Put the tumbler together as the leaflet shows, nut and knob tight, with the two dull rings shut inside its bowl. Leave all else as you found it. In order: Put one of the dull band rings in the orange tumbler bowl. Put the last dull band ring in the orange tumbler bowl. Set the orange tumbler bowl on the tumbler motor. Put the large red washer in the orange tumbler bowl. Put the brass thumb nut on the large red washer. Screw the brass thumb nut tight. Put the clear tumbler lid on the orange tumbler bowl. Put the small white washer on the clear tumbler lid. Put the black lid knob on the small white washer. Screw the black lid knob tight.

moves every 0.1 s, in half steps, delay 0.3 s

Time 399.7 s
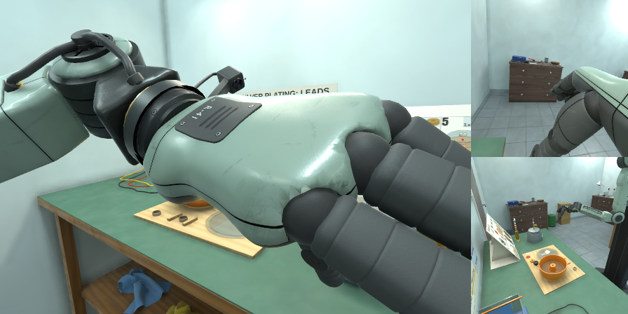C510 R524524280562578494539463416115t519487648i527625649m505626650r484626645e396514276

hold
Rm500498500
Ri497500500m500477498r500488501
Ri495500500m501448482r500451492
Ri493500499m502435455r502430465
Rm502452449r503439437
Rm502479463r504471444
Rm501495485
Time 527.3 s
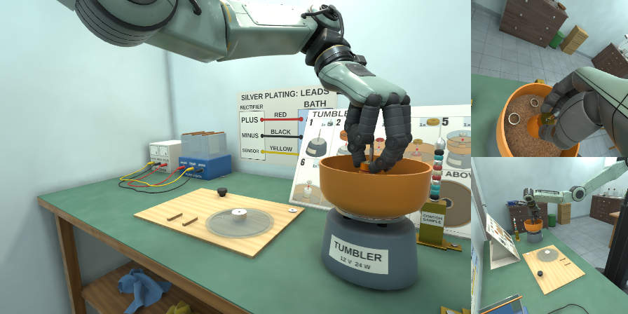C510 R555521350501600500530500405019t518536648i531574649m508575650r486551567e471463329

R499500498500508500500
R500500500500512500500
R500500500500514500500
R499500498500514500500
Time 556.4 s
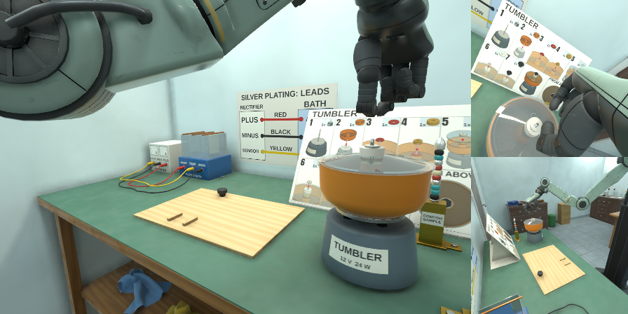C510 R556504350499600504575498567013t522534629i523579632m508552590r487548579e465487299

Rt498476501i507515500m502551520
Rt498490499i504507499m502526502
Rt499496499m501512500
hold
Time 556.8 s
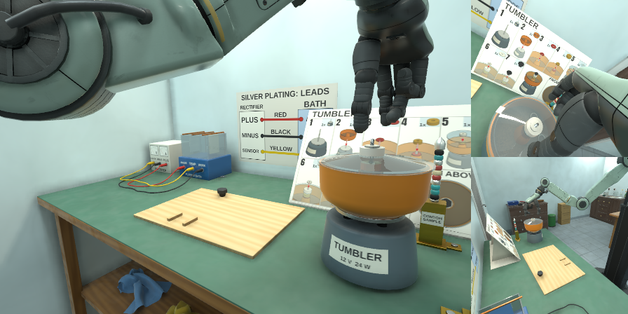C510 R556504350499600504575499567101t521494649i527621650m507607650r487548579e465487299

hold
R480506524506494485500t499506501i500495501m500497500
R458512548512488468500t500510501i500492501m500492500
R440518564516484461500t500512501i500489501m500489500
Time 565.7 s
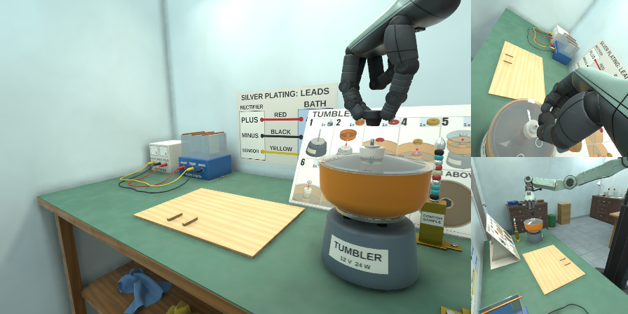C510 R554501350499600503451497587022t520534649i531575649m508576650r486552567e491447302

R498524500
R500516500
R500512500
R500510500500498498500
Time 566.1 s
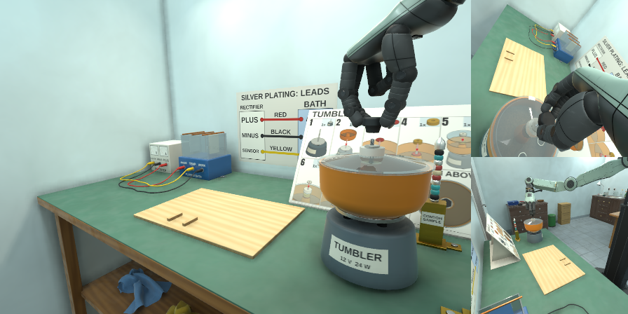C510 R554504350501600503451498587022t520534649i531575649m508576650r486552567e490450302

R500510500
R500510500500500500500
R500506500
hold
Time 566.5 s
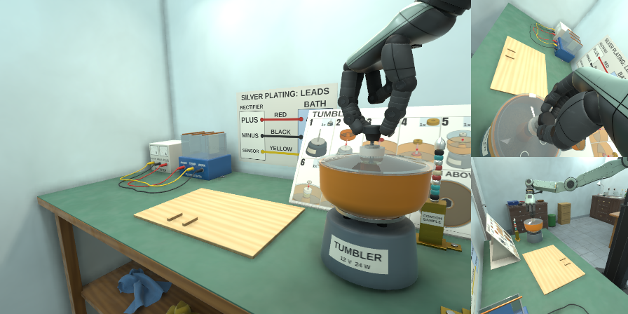C510 R554507350502600503450498587022t520534649i531575649m508576650r486552567e490451302

hold
R500504500500516500500
R500504500500530500500
R498502500500536500500
R500504500500544500500i499496499m500491496
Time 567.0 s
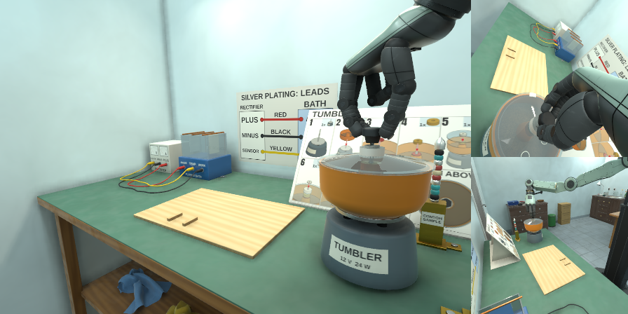C510 R554507350502600503452498588022t520534649i531575649m508576650r486552567e489454301

R500504500500550500500
R498504500500556500500
R498504501500564500500
R500504502500570500500
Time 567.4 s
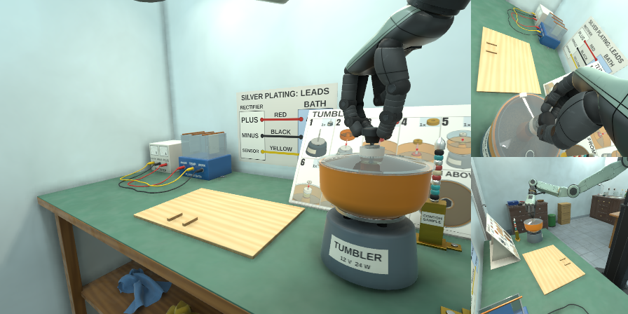C510 R554507350503600502481499598022t520534649i531575649m508576650r486552567e481469299

R500504502502572500500
R498502501500572500500
R500502502500572500500
R500504502500572498500
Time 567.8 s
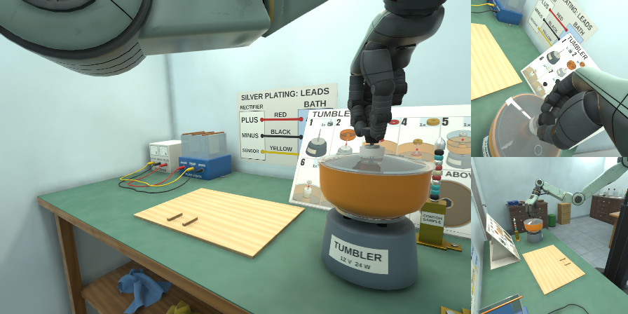C510 R554507350503600501530499595022t519534649i531575649m508576650r486552567e470483298

R498502501500572498500
R500502502500572500500
R500502502498572500500
R500502502498570500500
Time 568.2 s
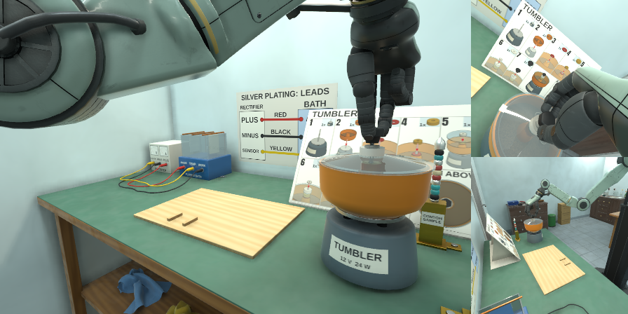C510 R554507350503600499575498566022t519535649i531575649m508577650r486552567e460490301

R500502502498570500500
R500502502498572500500
R500502502498574500500
R500502502498574500500
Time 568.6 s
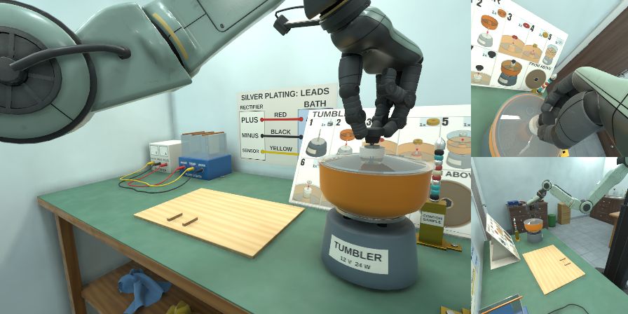C510 R554508351502600498599499517022t519535649i531575650m508577650r486552567e457490308

R500502502498574500500
R500502502498576500500
R500502502498574500500
R500502500500570500500
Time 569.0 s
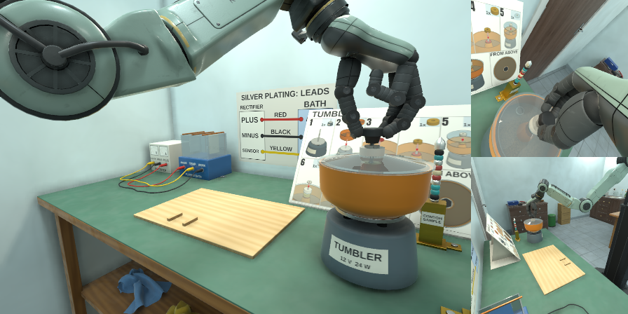C510 R554508351501600497593498462022t519535649i531575650m508577650r486552567e459484318

R500502500500562500500
R500502502500554502500
R500502502500536502500
hold
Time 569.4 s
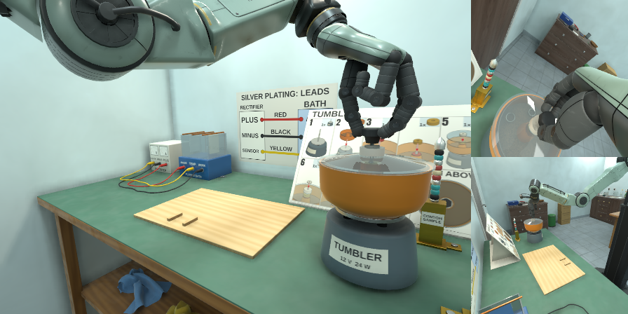C510 R555508351499600498559498419022t519535649i531575650m508577650r486552567e467470326

hold
R500502502500498500500t502510497
R500502502500494500500t501504499i500498500m500496499
R498502501500484500500t499500500i500501500m500501500
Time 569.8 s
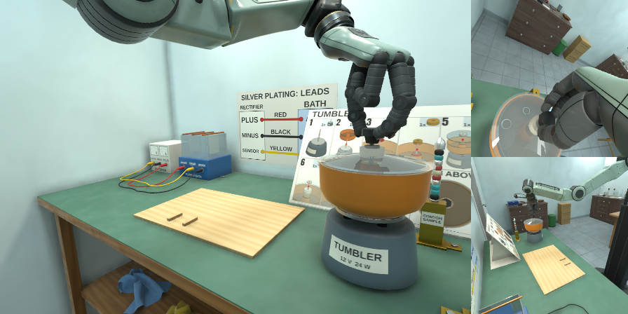C510 R555508351498600498541498409022t519535649i531576650m508577650r486552567e470464329

R498502501500474500500t499500500
R500502502500458500500t499499500i500501500m500501500
R500500500502444500500t500499500m500501500
R498500500502436499500t500497500i500502500m500502500
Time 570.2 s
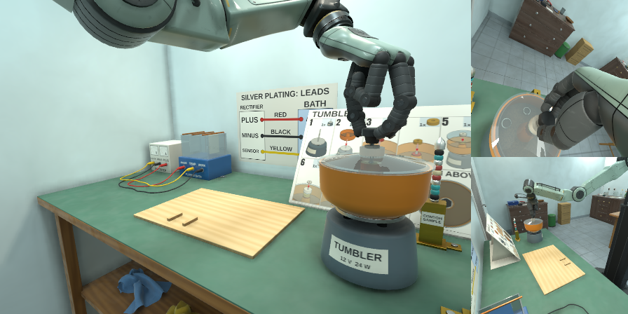C510 R555508351499600497548498412025t520534649i531577650m508578650r486552567e468468327

R498500500502430499500t500495500i500505500m500505500r500499502
R499498498504426501500t500496500m500505500r500497507
R499498496504426501500r500497508
R501500496502426499500m500501500r500497508
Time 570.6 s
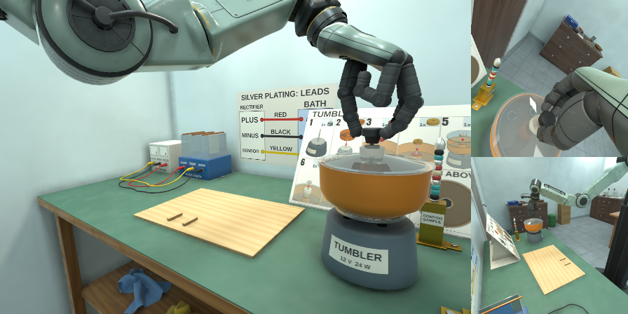C510 R554508351500600498581499441029t519532649i531579650m508580650r486552567e460482319

R500500498502426500500m500499500r500499506
R500498498502426500500
R500498498502428500500
R500500498502430500500r500500501
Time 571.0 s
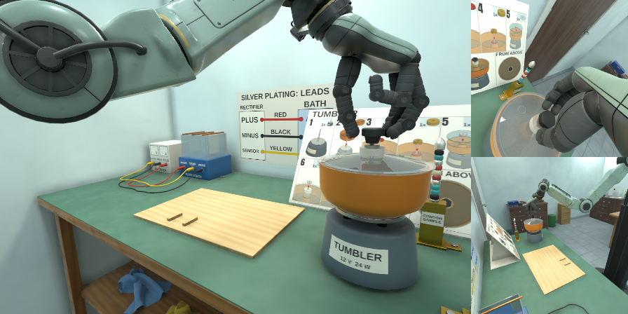C510 R554508350500600499600500495036t519529649i531583650m508584650r487548576e457489309

R502500499502430500500
R502500499502428500500
R500500498501428502500
R500500498501428502500
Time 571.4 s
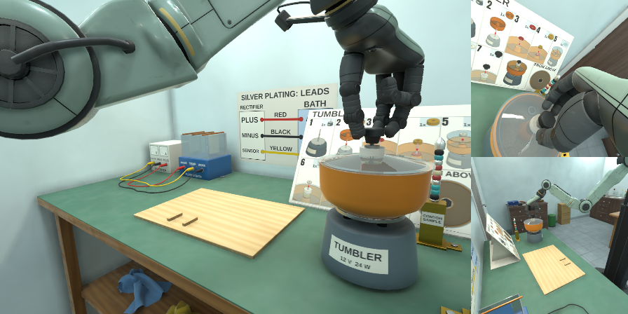C510 R554508350500600499587500549035t519529649i531583650m508583650r487548579e460489302

R502498499501428502500
R502498499501428502500
R500498500502428500500
R500498500502432500500
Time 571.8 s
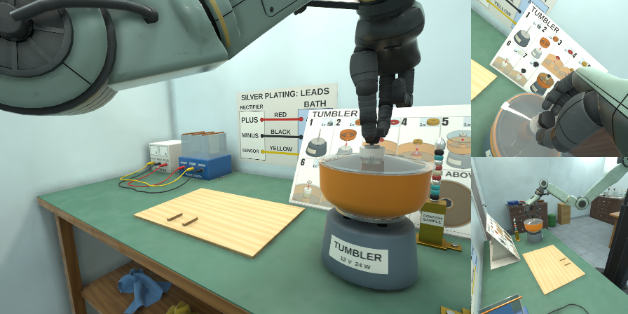C510 R554508350501600499548501588035t519529649i531583650m508583650r487548579e470482298

R500498498501438502500
R500498498500444502500
R500498500500452500500
R502498500500460500500
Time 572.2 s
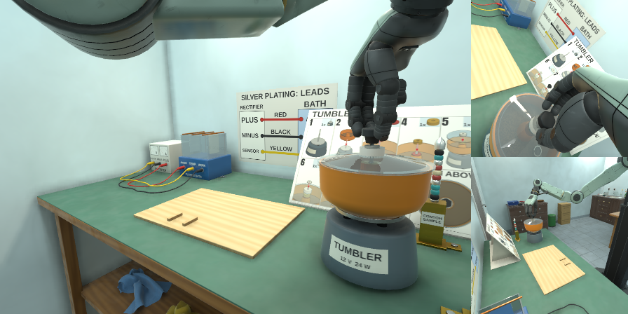C510 R554508350501600500496500600035t519529649i531583650m508583650r487548579e481468299

R500498500500468500500
R500498500500482500500
R500500500
hold
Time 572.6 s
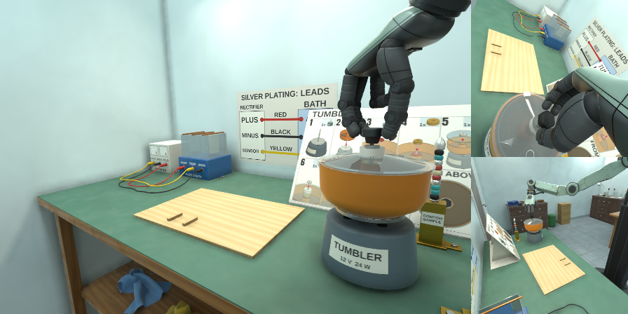C510 R555507350501600500461500592035t519529649i531583650m508583650r487548579e489454302

hold
Rt501503500i500497500m500497500
Rt501506500i500495500m500495500
Ri500495500m500495500
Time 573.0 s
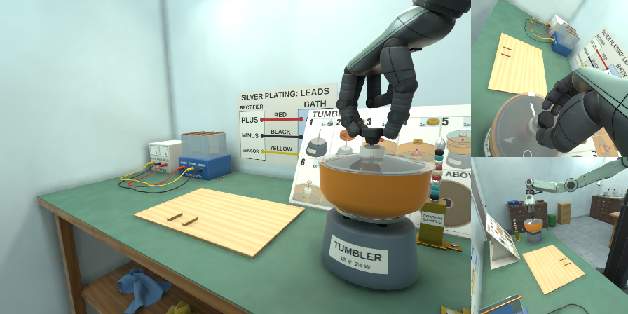C510 R555507350501600500457500590035t519529649i531583650m508583650r487548579e489452302

Rt500505500i500494500m500495500
Rt500499500i500494500m500495500
Rt500499500i499499500m500494500
Rt500505499i499498499m500498499
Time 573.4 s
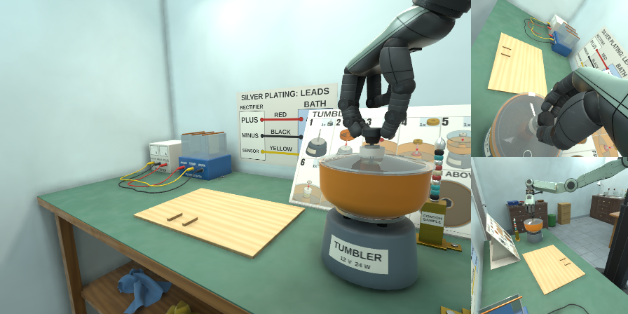C510 R555507350501600500457500590026t520533649i531578650m508578650r487548579e489452302

Rt501511497i499497498m500498498r500501497
Rt501513497i499495499m500498498r500500496
Rt501510498i499496499
R500500500500504500500i499495499m500495498r500500497
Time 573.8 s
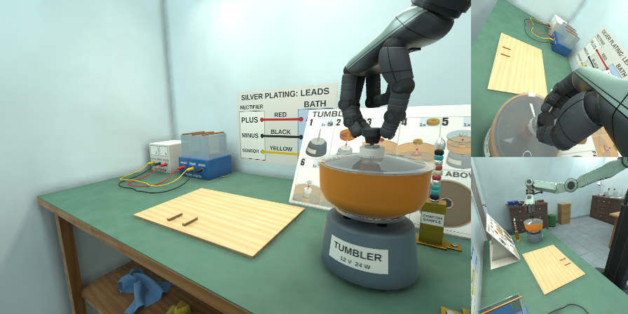C510 R554507350501600500457500590024t520533649i531577650m508576650r487548579e489452302

R500500502500520500500i499494498r500500497
R498500500500534500500t501509498r500500497
R498500500500540500500t501511497r500501497
R500500500500548500500t502513497i499494499m499495498r500501497
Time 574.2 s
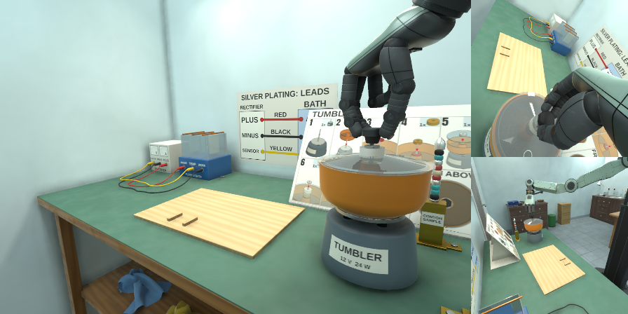C510 R555508350500600500463500593023t519534649i531577650m508576650r487549574e488456301

R500500500500556500500m499494498r500501497
R498500500500562500500i499493498r500501497
R498500500500570500500
R500500502500574500500r500501498
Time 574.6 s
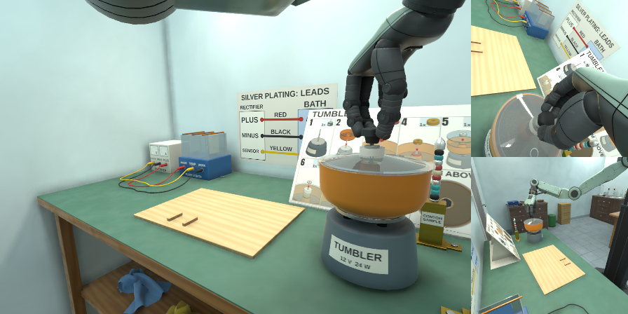C510 R554507350500600500499500600023t519535649i531577650m508576650r487549570e479471299

R498500501500576500500
R498500500500576500500
R498500501498574500500
R498500501498574500500
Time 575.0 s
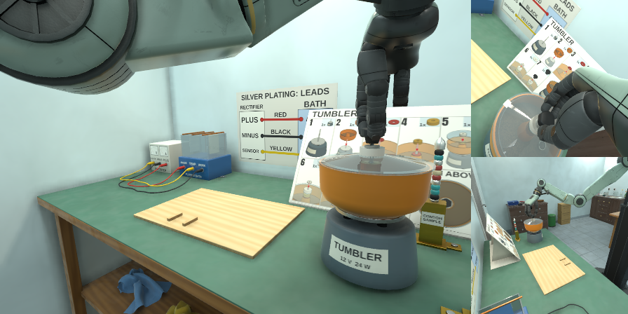C510 R554507350499600500553500585022t519535649i531576650m507576650r486551568e468484299

R500500502499574498500
R498500501498574500500
R498500501498574500500
R500500502498576500500
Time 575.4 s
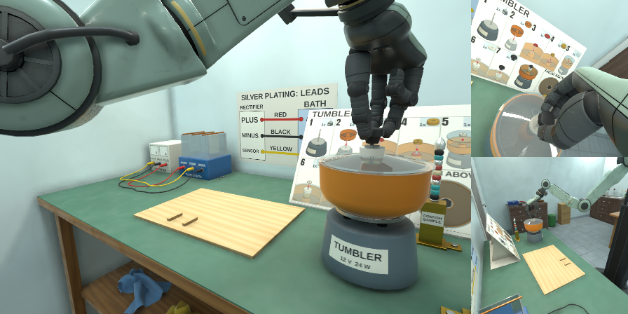C510 R554508350500600500591500542022t519535649i531576650m507576650r487551567e459490303

R500500502498576500500
R500500502498576501500
R500500502498578501500
R500500502498578501500
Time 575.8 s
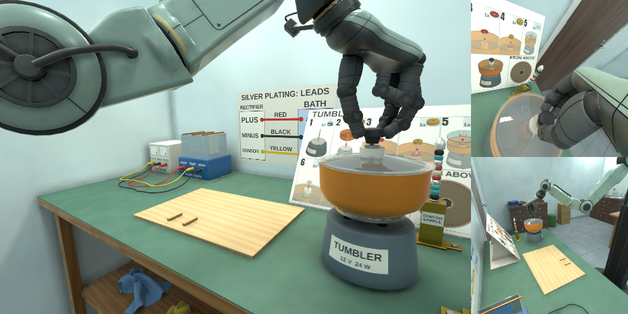C510 R554508350500600501599500485022t519535649i531577650m507576650r487551567e457489311

R500498502498576501500
R500498502498572501500
R500498502498566501500
R500498502498556501500
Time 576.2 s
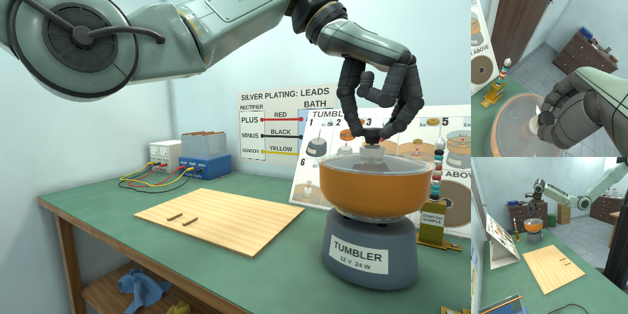C510 R554508350500600501573501432022t519535649i531577650m507576650r487551567e462479321

R500498502500532502500
hold
hold
hold
